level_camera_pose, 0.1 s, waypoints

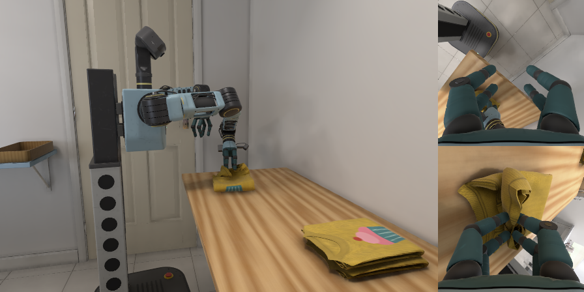R 51 307 1188, 3 75 -66, 4 -66 -75, 1, tips 18 -10 128, 19 8 128, -19 7 129, -19 -9 128. L -90 179 1428, 0 100 0, 53 0 85, 47, tips 18 32 131, 19 -32 131, -19 -32 131, -19 31 131. Base. Camera 1140, 0 17 99, 100 0 0
R513577547503575434504434425001t500500500i500500500m500500500r500500500 L478545607500600500553500585047t500500500i500500500m500500500r500500500 B500500500

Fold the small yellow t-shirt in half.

R513580548503575434504434425001t501517491i500471480m500471480r500529481 Lt500499500
